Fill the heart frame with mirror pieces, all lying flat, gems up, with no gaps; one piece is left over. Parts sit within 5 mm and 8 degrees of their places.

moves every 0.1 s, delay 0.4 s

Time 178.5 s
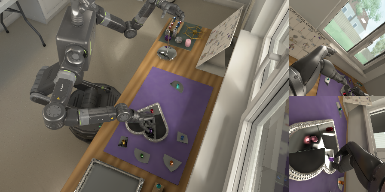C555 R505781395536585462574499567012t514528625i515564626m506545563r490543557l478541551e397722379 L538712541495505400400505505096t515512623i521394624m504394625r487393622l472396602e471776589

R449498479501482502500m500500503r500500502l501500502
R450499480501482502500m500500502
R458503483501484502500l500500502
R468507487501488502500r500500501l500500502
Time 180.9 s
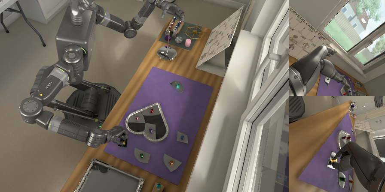C555 R469787379544588482538500593006t515531625i516559626m506544574r490541566l478540560e372721386 L538712541495505400400505505096t515512623i521394624m504394625r487393622l472396602e471776589

R502485502500499500500t501507498i501493498m500500497r500500497
R504481505500498500500m500500497r500500497l500500498
R510478508500497500500m500500497l500500498
R516478512500496500500m500500497r500500497l500500498
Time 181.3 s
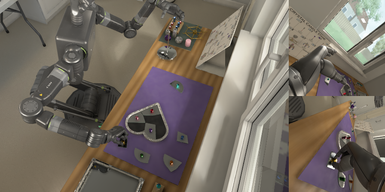C555 R469787379544588482538500593004t515531624i516557626m506544573r490541564l479540558e372721386 L538712541495506400400505505096t515512623i521394624m504394625r487393622l472396602e471776589

R524480517500495500500
R530483521500494500500m500500497r499501498l500501498
R534485524500493500500
R536489525500492500500
